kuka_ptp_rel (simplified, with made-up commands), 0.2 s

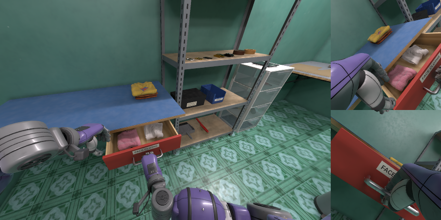R joints 48 25 -64 107 -51 -63 83, 511 -24 680, 64 3 -77, 77 3 64, 0, tips 14 46 122, 20 52 124, 4 48 123, -12 51 119. L joints 96 55 -65 129 43 -71 52, 517 120 853, 14 -5 -99, -93 33 -14, 37, tips 15 -21 124, 21 -73 125, 4 -73 125, -13 -74 122. Torso joints 304. Base. Head -17 36. Camera 202 -26 1201, 78 -24 -58, -30 -95 0

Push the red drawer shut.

R: PTP_REL {A1 2.29, A2 -0.65, A3 -0.13, A4 -2.46, A5 1.49, A6 0.90, A7 0.53}
L: PTP_REL {A1 -0.04, A2 -0.01, A3 -0.02, A4 -0.02, A5 -0.05, A6 0.02, A7 0.01}
L: GRIP(37.4)
